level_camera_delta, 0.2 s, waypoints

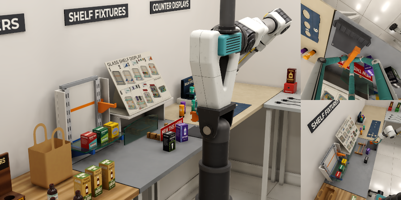R 258 715 2294, -38 89 25, -54 1 -84, 10, tips 0 -18 199, 6 6 198, -4 6 198. Base. Camera 837, 0 27 96, 100 1 0

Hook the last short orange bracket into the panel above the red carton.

R455463467500500499490t500511497i493493497m508492496 B500500500
